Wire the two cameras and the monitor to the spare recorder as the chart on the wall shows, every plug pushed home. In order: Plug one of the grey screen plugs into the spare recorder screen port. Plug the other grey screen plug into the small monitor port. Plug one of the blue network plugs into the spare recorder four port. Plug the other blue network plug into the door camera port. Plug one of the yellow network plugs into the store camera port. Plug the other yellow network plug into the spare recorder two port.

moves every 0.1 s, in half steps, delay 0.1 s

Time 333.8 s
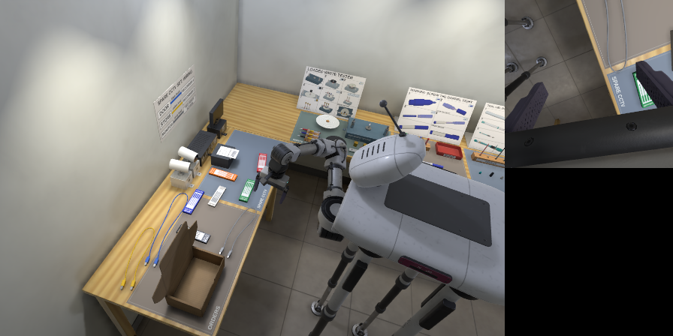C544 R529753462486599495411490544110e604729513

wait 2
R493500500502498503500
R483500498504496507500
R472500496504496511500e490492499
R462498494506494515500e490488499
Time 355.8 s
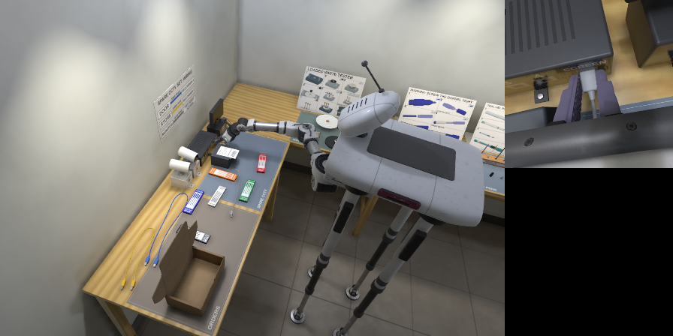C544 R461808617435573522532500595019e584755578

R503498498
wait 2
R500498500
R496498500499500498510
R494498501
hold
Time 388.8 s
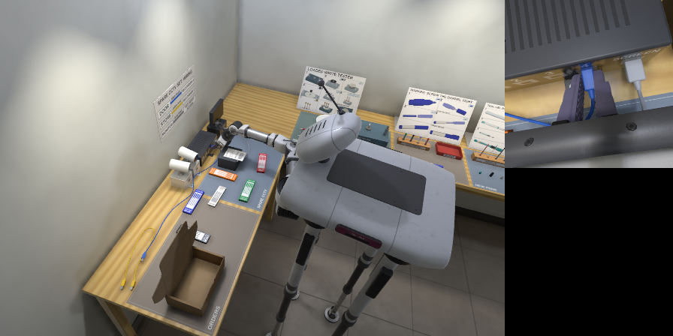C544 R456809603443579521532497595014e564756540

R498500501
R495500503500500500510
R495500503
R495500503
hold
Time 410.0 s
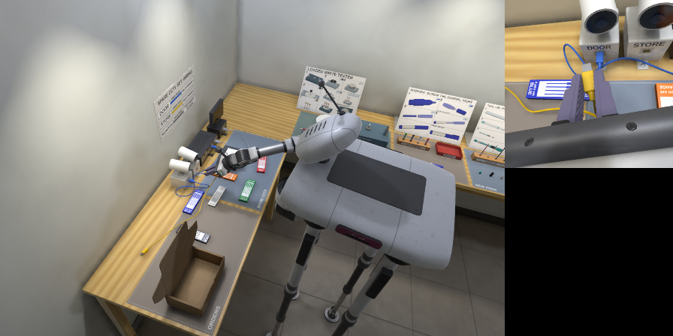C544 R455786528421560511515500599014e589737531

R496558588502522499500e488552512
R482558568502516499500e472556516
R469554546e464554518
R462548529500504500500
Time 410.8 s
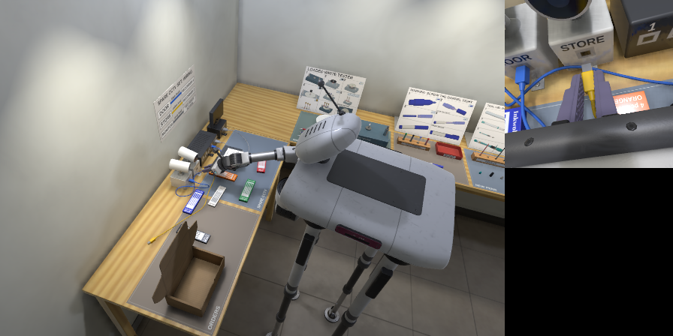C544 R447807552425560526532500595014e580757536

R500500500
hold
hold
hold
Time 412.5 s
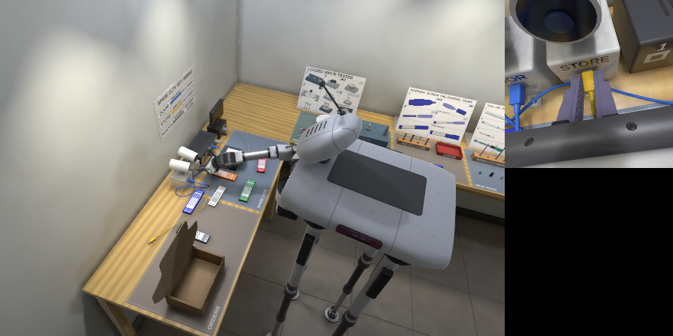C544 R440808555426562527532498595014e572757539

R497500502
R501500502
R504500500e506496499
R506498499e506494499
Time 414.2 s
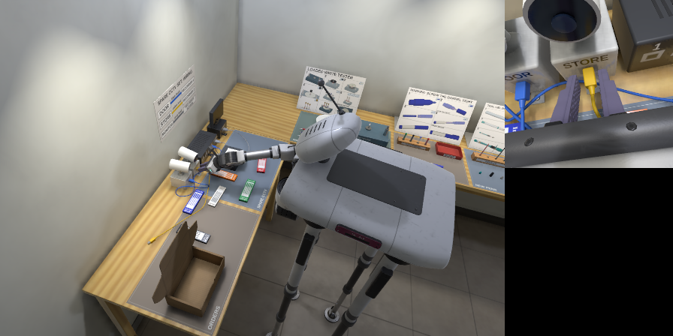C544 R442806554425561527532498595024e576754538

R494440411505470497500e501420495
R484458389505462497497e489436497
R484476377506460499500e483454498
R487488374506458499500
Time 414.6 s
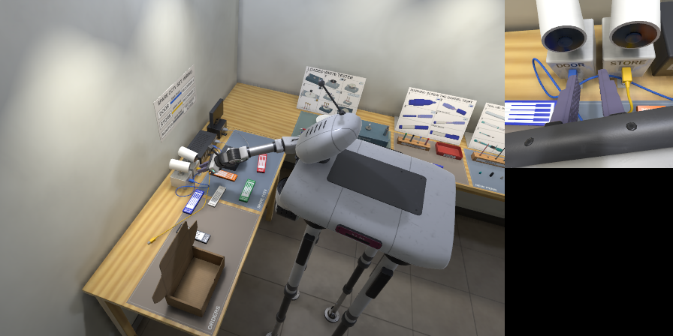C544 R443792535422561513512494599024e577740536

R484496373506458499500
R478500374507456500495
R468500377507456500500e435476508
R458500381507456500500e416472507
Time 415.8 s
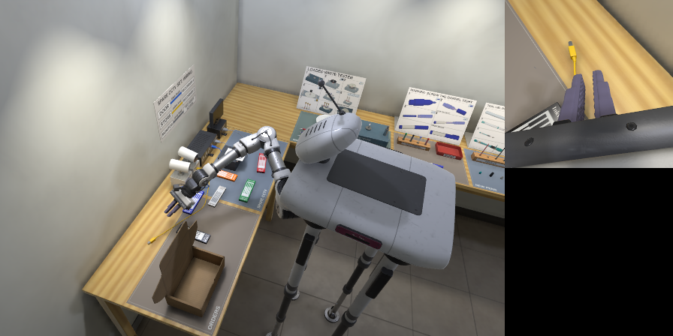C544 R415797463436561453429477567012e525734535

R485552467501490502500
R490538483
R495520491
R496504498500500500503
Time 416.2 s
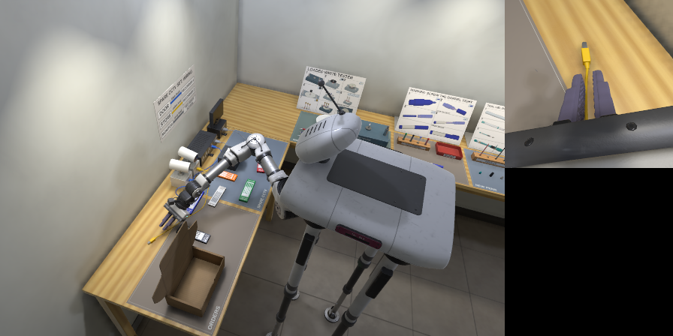C544 R411808454440561449424476560012e516742533

R500500500500500500496
hold
hold
hold
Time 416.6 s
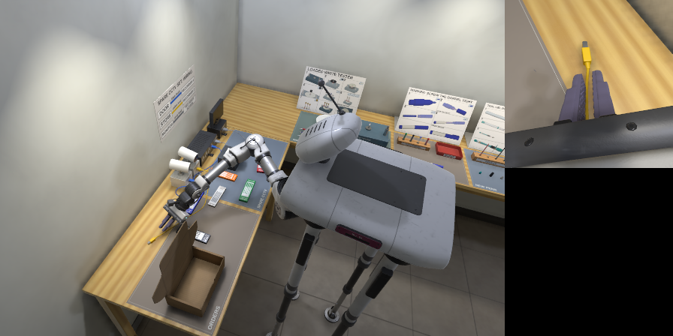C544 R410809454440561449424476560011e515743533

hold
R480506474
R462512450500502500500
R459516445
R466516457
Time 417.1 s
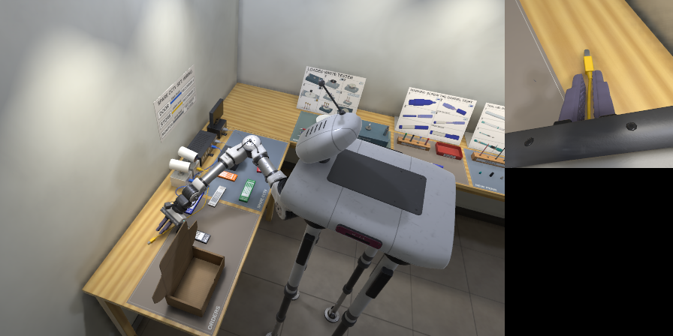C544 R406810449440561449424476560011e509744530

R481518476
R493520492
R494514506498500497500
R490504511493500492500
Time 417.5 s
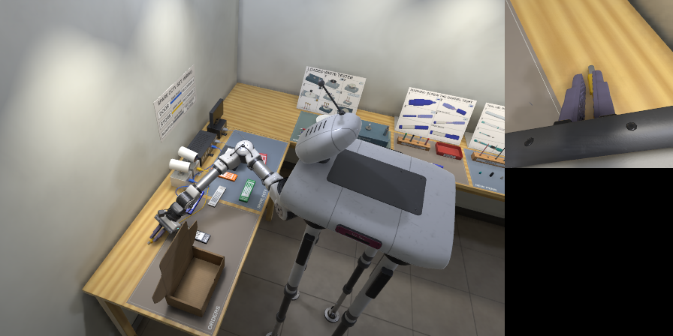C544 R402814443439561449424476561011e503749527

R488502512488502484500
R487502510480502474500e502546503
R489502509476500470500e507578505
R492502509477498472500
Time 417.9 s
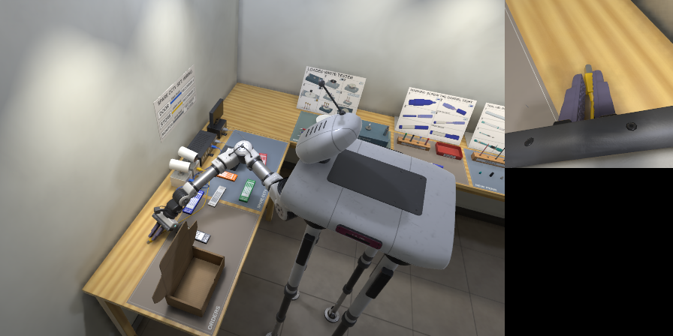C544 R400814444444563446423486563011e502751527

R488504512
R487506510498500497506
R491506508
R497506502
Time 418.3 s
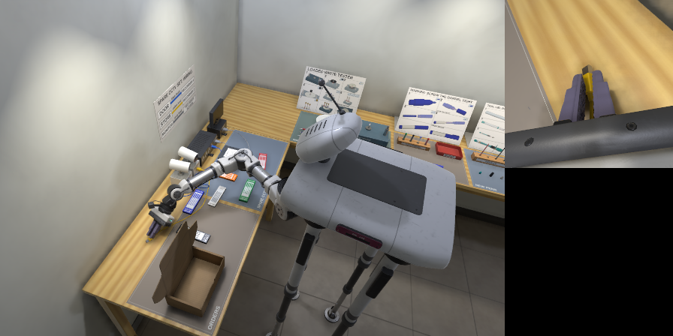C544 R397814447454563437422506563011e502761526

hold
R502500499
R507502496
R511504491501500502500
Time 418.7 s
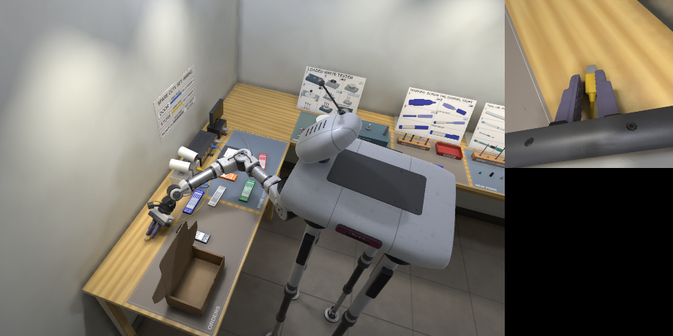C544 R397815447454563437422505563017e501761526

R511508491503500505500
R508512493512500505500
R505510497526500489500
R503504501536500474483
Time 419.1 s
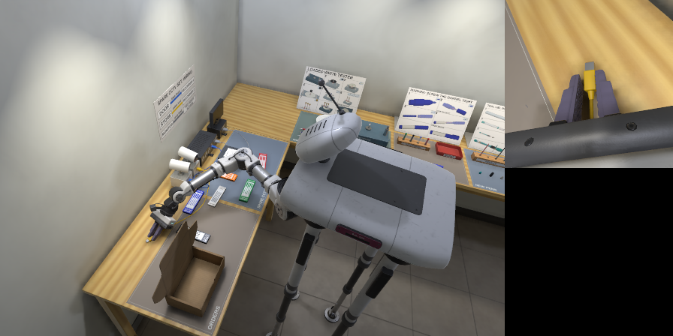C544 R399816445452564440422501563017e502758526

R501498502526500480500
hold
hold
hold
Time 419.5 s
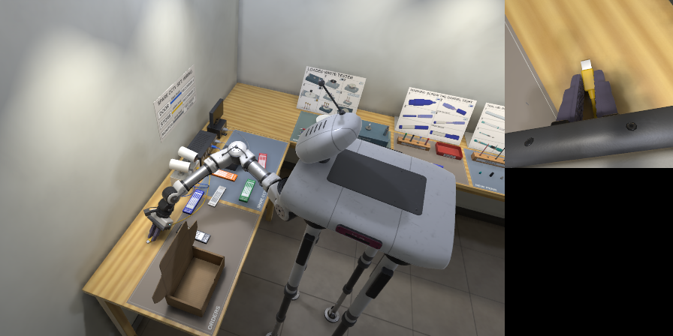C544 R399817445461579452422500563014e494745521

hold
R503474505500504500500
R511444515500508500500
R530420536502520499500
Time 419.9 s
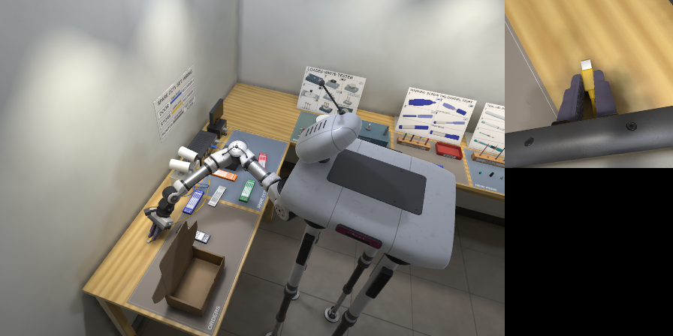C544 R400815446461579453423500564014e495743521

R548412555501530497500
R560412567501536497500e588414528
R562416570501540497500e596458537
R561424578501542497500e599492542
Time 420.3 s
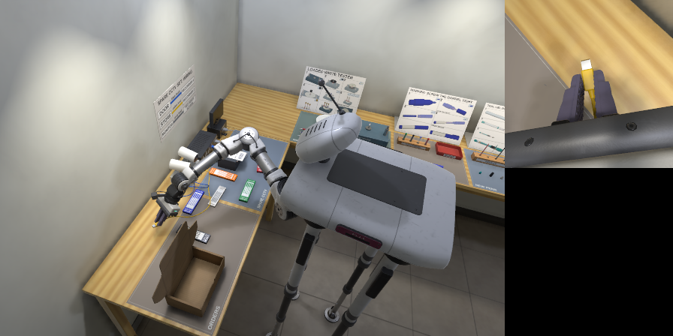C544 R409797457453580462437500578014e509725526

R562432587501544497500e603504542
R565446596501546497500e602504533
R565458603499546498500e603506526
R563472612500546500500e602498517
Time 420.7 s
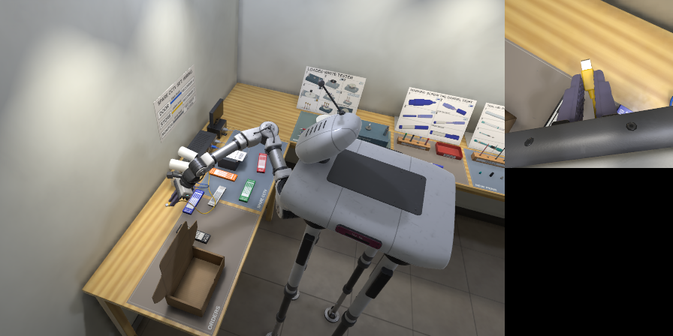C544 R421784472445580477461500592014e531724534

R562484614500546500500
R560494615500546500500e589512506
R559502616499546498500e583528507
R552512618499542498500e573522502
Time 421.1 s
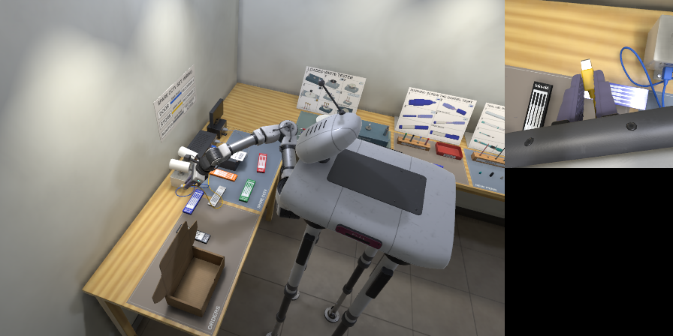C544 R436778499441581499499500600014e552724537

R546518619502540499500
R541526617502536499500
R534534614500532500500
R523544611500526500500
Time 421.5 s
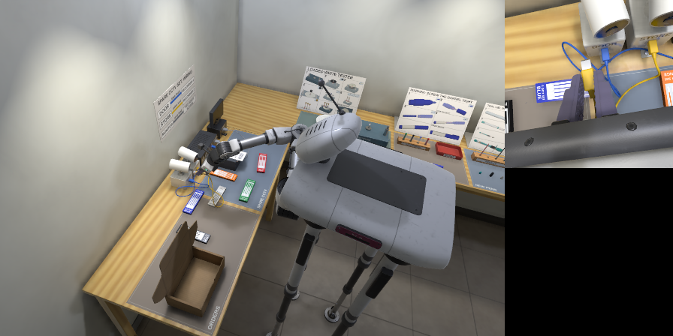C544 R446782524444581516528500596014e566728536

R517552608502522499500
R512556604502518499500
R508556602500514500500
R507554595501508502500
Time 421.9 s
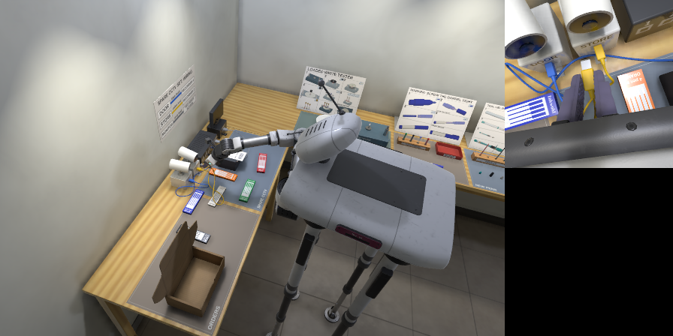C544 R450793547448581526544500590014e570734537

R505550588
R505542580502494499500
R508534574503486498500
R511524567506482499500
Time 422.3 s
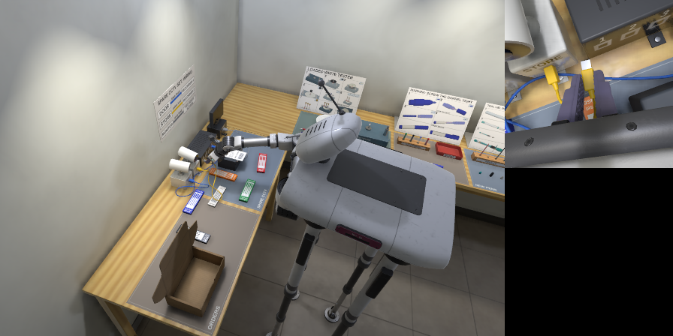C544 R452803566448581527546500589014e570743539

R516514563508482498500
R516508551508486498500
R512504537505490497500
R507502519
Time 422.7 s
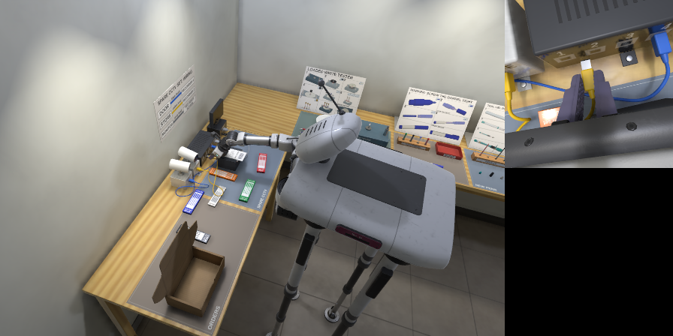C544 R455807580446581524534495594014e571747539

R503500505502498499500
hold
hold
hold
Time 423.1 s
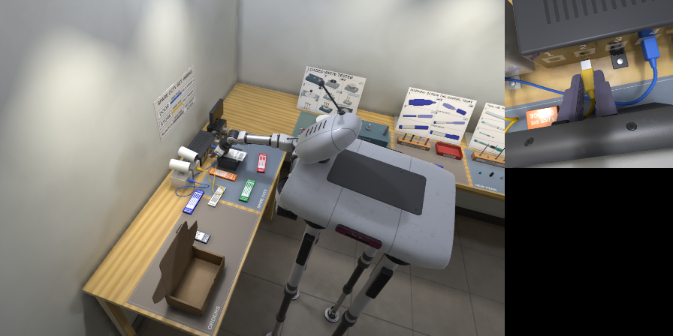C544 R456808582446581524532493595014e571747539

hold
R498502504497500502500
R494504506492500502500
R491504505492500502500
R490502503
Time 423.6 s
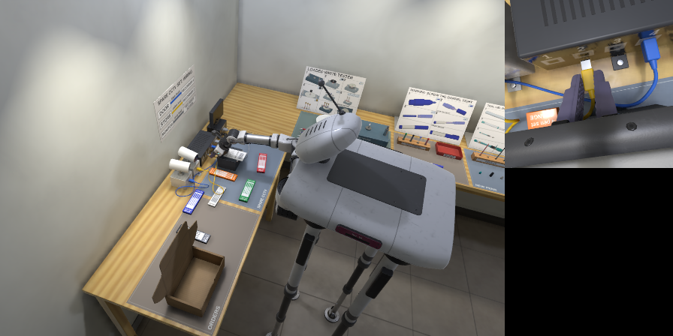C544 R455808583445581521532497595014e571749539

R489500504
R489498504
R488498503
R487500505
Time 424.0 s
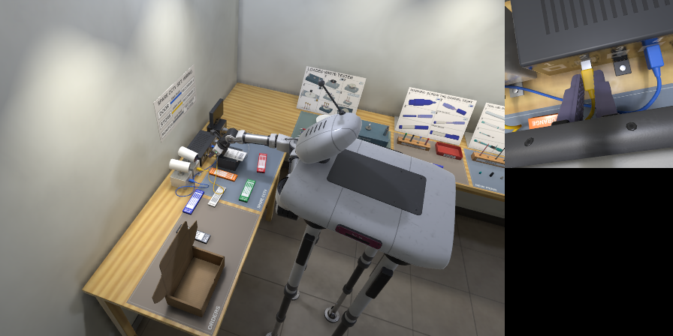C544 R453808583445581520532498595014e568750539

R482500508
R476500510
R472500512505500504500
R472502512
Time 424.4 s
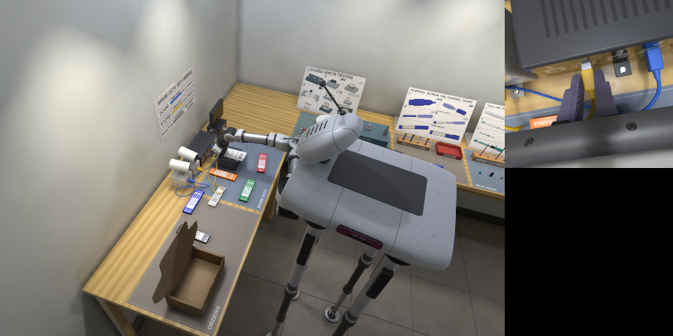C544 R451808584446582519531499595014e566749540

R485500506
R495500503
R500500500
R504500500
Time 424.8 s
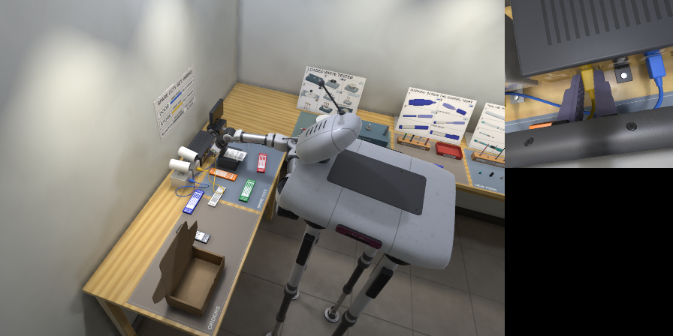C544 R450808584446581520532498595014e565750540

R506500499
hold
hold
R500500500
R496500500499500498510
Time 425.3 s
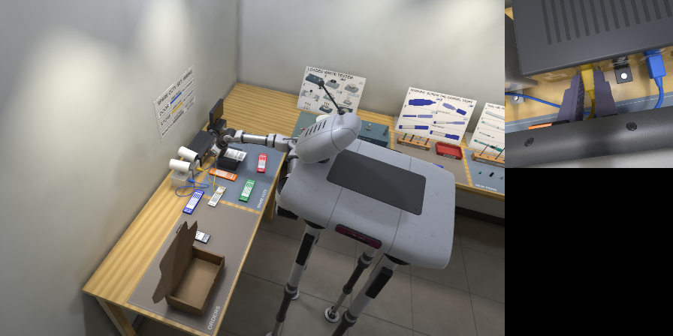C544 R450808584444580521532497595014e566750540

hold
R497500502
hold
hold
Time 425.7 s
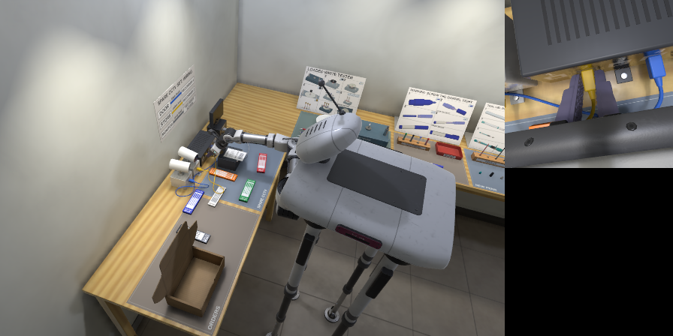C544 R450808584445581521532497595023e565750540

hold
R502496499
R510476497
R519450493500500500504
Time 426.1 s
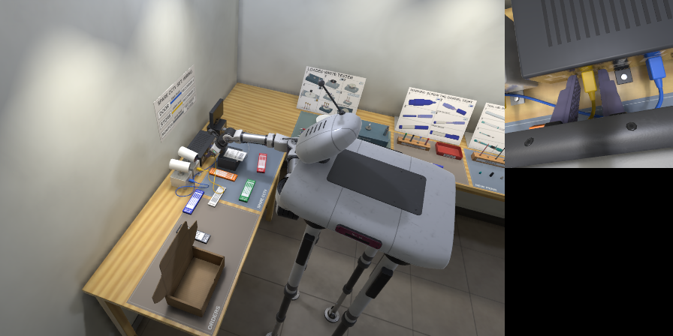C544 R450808584445581521532497595024e565750540

R533430490499500503500
R543422486501500506519
R556416481504500514500
R568414477505500520526
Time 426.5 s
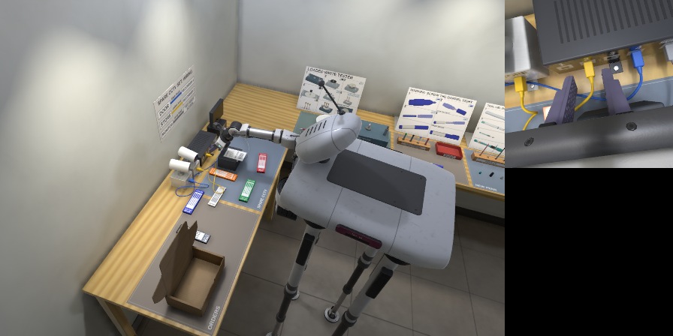C544 R458792582442579522532497595039e574743538

R572416477504498523500
R568422477504498523510
R556436481502498520500
R545450485502500515503
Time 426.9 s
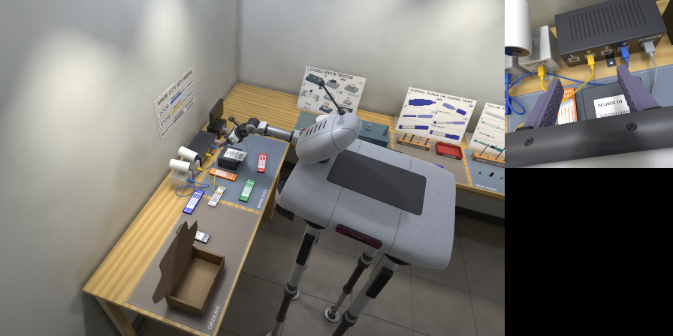C544 R472775577430567524532499595067e594742529

R530466492502500511500
R518478494502500508500
R508490498
hold
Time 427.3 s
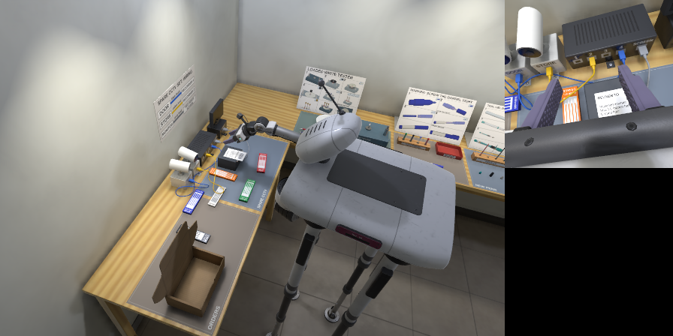C544 R478768575425561526532500595070e603744524

R500500500
hold
hold
hold
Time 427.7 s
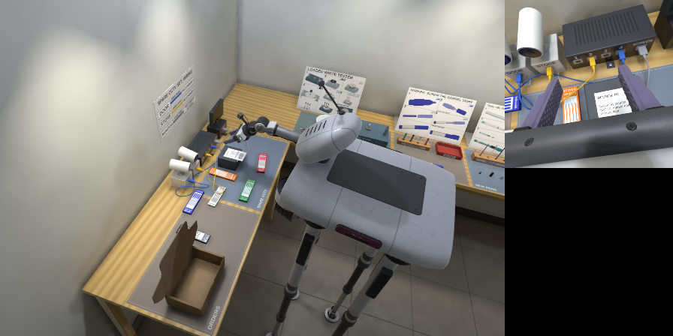C544 R479768575425561525532500595070e604744524

hold
hold
hold
hold
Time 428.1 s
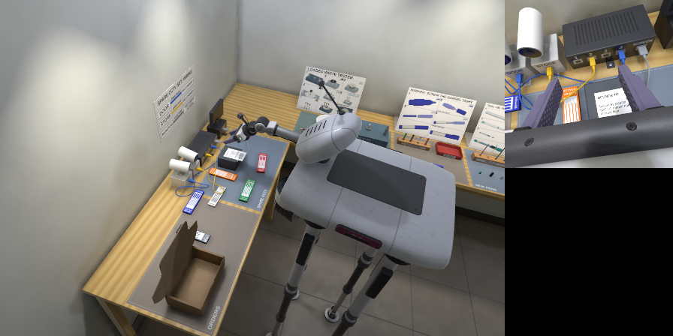C544 R479768575425561525532500595070e604744524

done
